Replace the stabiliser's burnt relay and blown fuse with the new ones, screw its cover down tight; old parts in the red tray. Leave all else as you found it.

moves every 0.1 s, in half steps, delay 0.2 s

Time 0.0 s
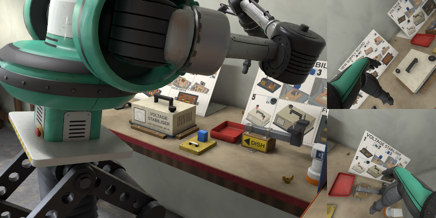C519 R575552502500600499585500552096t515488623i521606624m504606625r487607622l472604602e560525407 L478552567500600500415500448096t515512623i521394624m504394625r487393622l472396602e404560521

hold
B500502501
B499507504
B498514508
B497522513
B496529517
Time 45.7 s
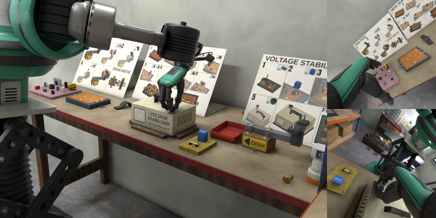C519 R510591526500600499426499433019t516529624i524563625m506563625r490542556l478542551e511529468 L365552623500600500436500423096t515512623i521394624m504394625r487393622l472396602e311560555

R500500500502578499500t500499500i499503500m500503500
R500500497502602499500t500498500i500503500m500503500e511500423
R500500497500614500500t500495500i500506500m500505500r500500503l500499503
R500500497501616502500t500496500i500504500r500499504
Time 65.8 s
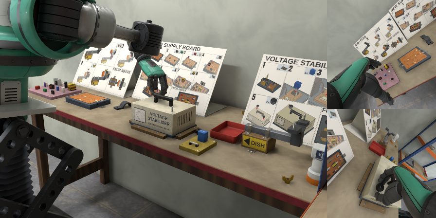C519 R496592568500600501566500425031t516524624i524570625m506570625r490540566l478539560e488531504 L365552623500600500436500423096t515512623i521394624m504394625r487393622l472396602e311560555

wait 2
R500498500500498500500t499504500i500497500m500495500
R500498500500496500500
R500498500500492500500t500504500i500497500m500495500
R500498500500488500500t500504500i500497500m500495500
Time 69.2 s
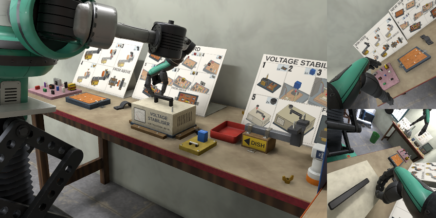C519 R497592568500600501403500526018t516529624i524562626m507564625r490543555l478542551e504530486 L365552623500600500436500423096t515512623i521394624m504394625r487393622l472396602e311560555

R501500502498510501500t499505499i500497499m500498499
R500500503500528500500t500499500i500501500m500501500
R500500503500550500500t500499500e525496453
R501500502498580501500t500498500i499502500m500502500
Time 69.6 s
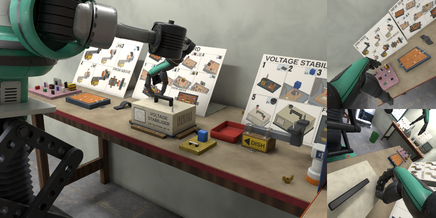C519 R497592568500600500404500528019t516529624i524562626m506564625r490543555l478542551e504530485 L365552623500600500436500423096t515512623i521394624m504394625r487393622l472396602e311560555

R502500499500600503500t500498500i499502500m500503500e536480416
R500500500501600502500t501496500i499504500m500505500
R500498500503590500500t500497500i500507499r500499502l500499501
R498498501503580500500r500498506l501498505
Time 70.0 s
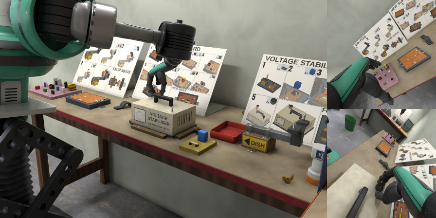C519 R497592568501600499430501571024t516527625i524565626m506566625r490543556l478542551e510528472 L365552623500600500436500423096t515512623i521394624m504394625r487393622l472396602e311560555

R497498500501576502500t499499500i500503500r500498504l501498507
R497500500501576502500r500498507l501498505
R500500500500578500500t499500500i500499500l500500503
R501498502500586500500r500499505l500500502
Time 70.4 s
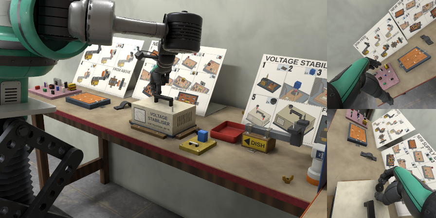C519 R496592568500600500481500598032t516524625i524571625m506570625r490541560l478540555e513522464 L365552623500600500436500423096t515512623i521394624m504394625r487393622l472396602e311560555

R500496503500596500500r500500502
R501498502502606499500
R501498502502614499500l501499501e476524569
R501500502500618500500
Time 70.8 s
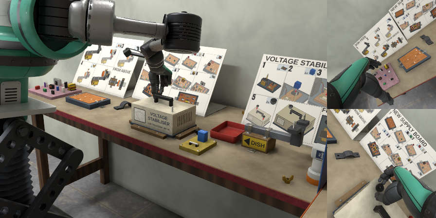C519 R496592568500600500539501592031t515524625i524570625m506570625r490540566l478540559e512524466 L365552623500600500436500423096t515512623i521394624m504394625r487393622l472396602e311560555

R501500502498618501500
R499502498498618501500e447526594
R499500498497620500500
R499500498496620501500e432520588
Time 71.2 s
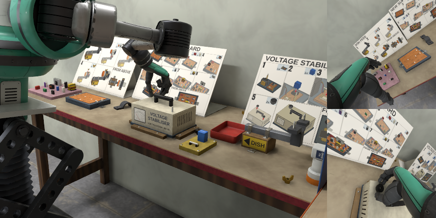C519 R497592568499600501593500536031t515524625i524570625m506570625r490540566l479539559e506529481 L365552623500600500436500423096t515512623i521394624m504394625r487393622l472396602e311560555

R498502497495618503500e433498585
R498502497497604502500e442478571
R499498498497582500500
R499498498498550501500
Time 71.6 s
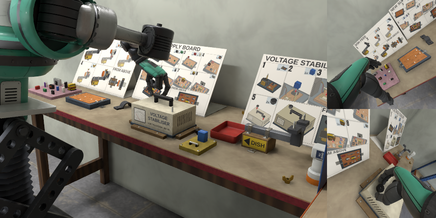C519 R497592568500600501589501455031t515524625i524570625m506570625r490540566l479539559e494532498 L365552623500600500436500423096t515512623i521394624m504394625r487393622l472396602e311560555

R498500497498522501500
hold
hold
Rt500501500
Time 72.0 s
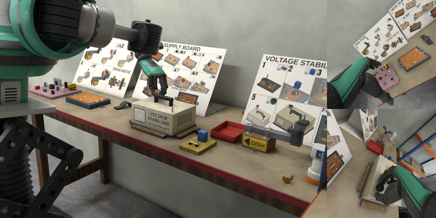C519 R497592568500600500564500423031t515524625i524570625m506570625r490540566l479539559e487531505 L365552623500600500436500423096t515512623i521394624m504394625r487393622l472396602e311560555

R498498501500496500500t500505500i500496500m500496500
R500498500500494500500
R500498500500492500500t500505500i500496500m500496500
R500500500500488500500t500505500i500495500m500496500
R500500500500478500500t500505500m500496500e515490490
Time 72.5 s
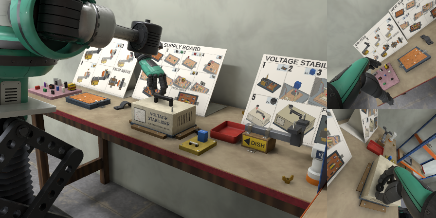C519 R497591568500600500565500424025t515527625i524567625m506567625r490540566l479539559e487531505 L365552623500600500436500423096t515512623i521394624m504394625r487393622l472396602e311560555

R502500499500462500500t500499500i500495500m500501500
R500498500502432499500t500504499i500499500m500499500
R500498500502402499500t500510497i499497499m500497499r500501498l500501498
R500500500500386500500t501515496i499496498m500493498r500500497l500500497e564470432
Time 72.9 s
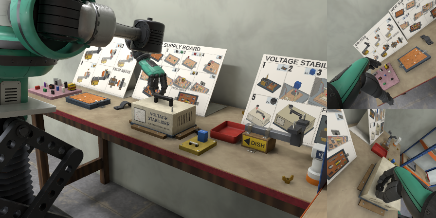C519 R497591568500600500577500436021t515529625i524564626m506565625r490540566l479539559e490529503 L365552623500600500436500423096t515512623i521394624m504394625r487393622l472396602e311560555

R500500497499382498500t500515495i499495498m500493497l501500497
R500500497499382498500r500500497l501500497e558466417
R502500499500382500500r500500497
R504498499500382500500t498514496l500500498e544474410
